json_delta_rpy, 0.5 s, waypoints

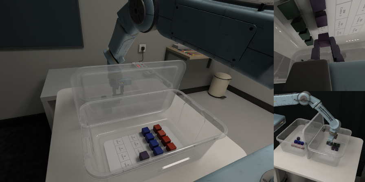R 686 138 71, -11 0 -99, -1 -100 0, 25. Base. Camera 100 298 441, 79 -37 -49, -39 -92 6

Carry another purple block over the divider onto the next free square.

{"arm": {"position": {"x": 0.1, "y": -1.0, "z": -14.6}, "grip": 0.00}}
